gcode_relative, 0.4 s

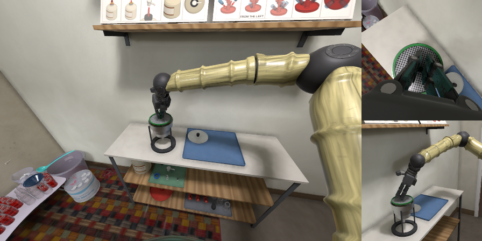R 705 249 238, 38 30 -87, 59 -80 -1, 12. Camera 137 17 596, 81 16 -56, 19 -98 0

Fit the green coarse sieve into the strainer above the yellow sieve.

G91 G1 X0.8 Y-1.3 Z-14.5 A0.0 B0.0 C0.0 S0.0
